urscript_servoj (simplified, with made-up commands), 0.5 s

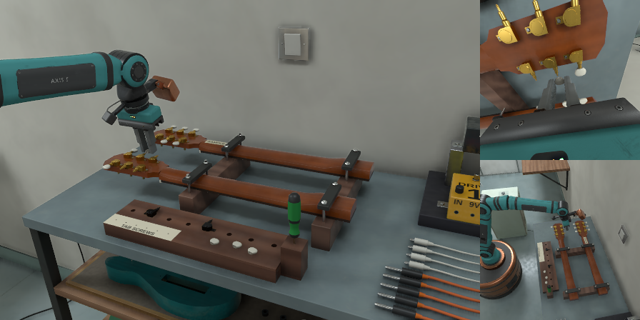R joints 14 14 83 2 73 -11, 816 -179 100, 17 -1 -98, 6 100 0, 18. Base. Camera -72 -845 555, 83 37 -42, 39 -92 -4
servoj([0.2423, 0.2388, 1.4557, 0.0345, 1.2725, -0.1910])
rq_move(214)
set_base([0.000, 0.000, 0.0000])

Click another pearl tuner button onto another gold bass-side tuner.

servoj([0.2453, 0.2262, 1.4727, 0.0349, 1.2681, -0.1943])
rq_move(227)
